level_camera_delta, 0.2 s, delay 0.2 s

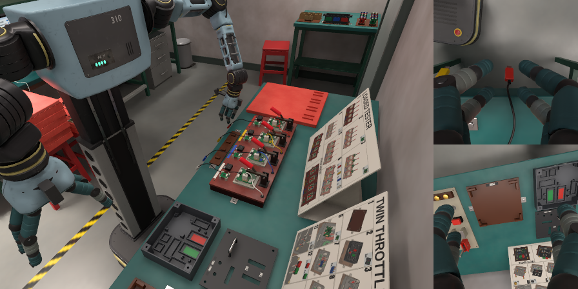R -275 368 251, 0 100 0, 59 0 81, 112, tips 19 -66 131, 19 66 131, -19 66 131, -19 -66 131. L 17 683 1027, -21 97 9, 47 2 89, 28, tips 18 22 131, 19 -22 131, -19 -22 131, -19 22 131. Base. Camera 707, -3 64 77, 100 5 0

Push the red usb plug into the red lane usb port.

R501500499 L497541509502501502501t500500500i500500500m500500500r500500500 B500500500
